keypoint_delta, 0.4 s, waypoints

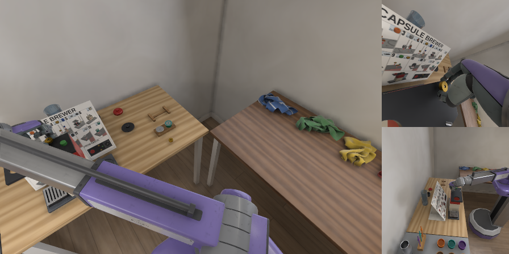R -574 589 446, 34 94 2, 15 -8 99, 21, tips 14 29 122, 24 66 123, 6 65 123, -8 28 65, -17 31 57. Base. Camera 894, 0 75 66, 100 0 0

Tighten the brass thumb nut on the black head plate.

R508499479509501539464500543t500498500i500502500m500503500r500500500l501500501 B500500500
